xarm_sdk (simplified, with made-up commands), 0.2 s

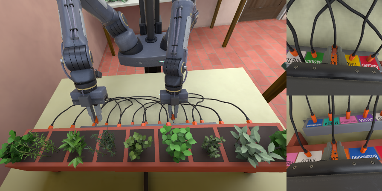R 634 -223 159, 42 0 -91, 1 100 0, 14. L 575 82 50, 43 0 -90, 0 100 0, 14. Base. Camera 868 2 583, -61 -9 -78, -1 99 -10
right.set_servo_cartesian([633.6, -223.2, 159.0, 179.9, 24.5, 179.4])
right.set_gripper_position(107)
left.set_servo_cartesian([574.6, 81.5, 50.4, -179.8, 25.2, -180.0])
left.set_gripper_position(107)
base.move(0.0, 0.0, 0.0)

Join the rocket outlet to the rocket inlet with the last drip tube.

right.set_servo_cartesian([644.5, -224.2, 159.0, 179.9, 24.5, 179.4])
right.set_gripper_position(0)
left.set_servo_cartesian([585.9, 82.0, 49.7, -179.8, 25.2, -180.0])
left.set_gripper_position(0)
base.move(-0.2, 0.0, 0.0)
